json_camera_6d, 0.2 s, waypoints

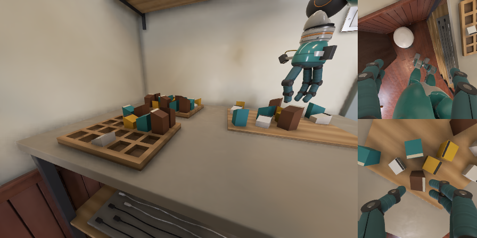R 366 -69 374, 0 94 34, 96 -9 26, 45, tips 0 -32 146, 12 31 147, -12 31 147. L -285 -87 -41, -1 94 35, 67 -26 70, 126, tips 0 75 145, 12 -74 147, -12 -74 147. Base. Head -26 20. Camera 977, 0 -94 -34
{"right": {"position": [0.366, -0.069, 0.374], "rotation": [-0.279, -0.327, 0.903, 0.960, -0.093, 0.263], "gripper": 0.045, "thumb": [0.000, -0.032, 0.146], "index": [0.012, 0.031, 0.147], "middle": [-0.012, 0.031, 0.147]}, "left": {"position": [-0.285, -0.087, -0.041], "rotation": [-0.744, -0.237, 0.625, 0.668, -0.256, 0.699], "gripper": 0.126, "thumb": [0.000, 0.075, 0.145], "index": [0.012, -0.074, 0.147], "middle": [-0.012, -0.074, 0.147]}, "base": [0.000, 0.000, 0.000], "head": [-0.451, 0.348]}

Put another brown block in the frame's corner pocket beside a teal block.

{"right": {"position": [0.366, -0.069, 0.374], "rotation": [-0.279, -0.328, 0.903, 0.960, -0.096, 0.262], "gripper": 0.046, "thumb": [0.000, -0.031, 0.146], "index": [0.012, 0.030, 0.147], "middle": [-0.012, 0.031, 0.147]}, "left": {"position": [-0.286, -0.087, -0.041], "rotation": [-0.744, -0.237, 0.625, 0.668, -0.256, 0.699], "gripper": 0.126, "thumb": [0.000, 0.075, 0.145], "index": [0.012, -0.074, 0.147], "middle": [-0.012, -0.074, 0.147]}, "base": [0.000, 0.000, 0.000], "head": [-0.451, 0.348]}
